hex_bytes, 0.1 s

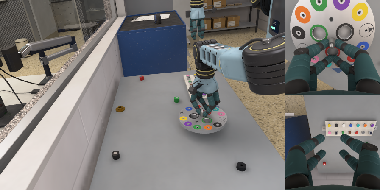R 239 293 1140, 0 100 0, -2 0 -100, 30, tips 19 -23 131, 19 23 131, -19 23 131, -19 -23 131. L 176 455 710, 0 100 -1, -71 1 70, 7, tips 19 10 131, 19 -13 131, -19 -5 130, -19 5 130. Base. Camera 531, -5 46 89, 99 11 0

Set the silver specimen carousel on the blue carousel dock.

800800800800800800BA780080080080080080080080080080080080071584080F8047F3777FFF800800800800800800800800800800800800800800800
